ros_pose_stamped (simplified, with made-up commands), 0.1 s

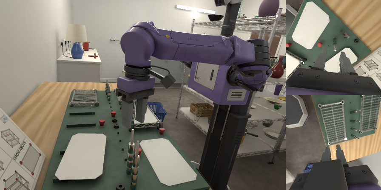R 444 -295 263, 21 0 -98, 98 3 21, 20. L 623 413 187, 0 0 -100, 85 52 0, 40. Base. Camera 728 832 407, -27 -91 -32, -96 25 10
right_pose: {position: {x: 0.4436, y: -0.2955, z: 0.2632}, orientation: {x: 0.693, y: 0.713, z: 0.074, w: 0.073}}
right_gripper: {position: 0.0198}
left_pose: {position: {x: 0.6234, y: 0.4131, z: 0.1873}, orientation: {x: -0.489, y: -0.872, z: 0.002, w: 0.001}}
left_gripper: {position: 0.0399}
base: {forward: 0.0000, left: 0.0000, turn_left: 0.000}

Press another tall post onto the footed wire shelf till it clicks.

right_pose: {position: {x: 0.4434, y: -0.2962, z: 0.2631}, orientation: {x: 0.693, y: 0.713, z: 0.074, w: 0.073}}
left_pose: {position: {x: 0.6251, y: 0.4201, z: 0.1814}, orientation: {x: -0.488, y: -0.873, z: -0.001, w: 0.000}}
